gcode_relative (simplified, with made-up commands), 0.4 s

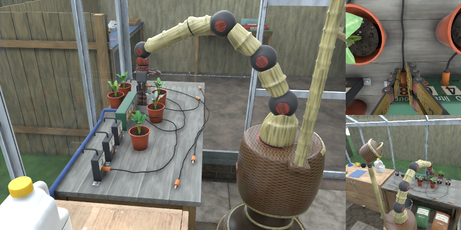R 715 -139 53, 5 1 -100, -6 100 0, 13. Base. Camera 343 1242 691, 13 -88 -45, -99 -15 0

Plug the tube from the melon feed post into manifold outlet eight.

G91 G1 X8.8 Y1.9 Z1.6 A-0.3 B0.1 C0.2 S0.0
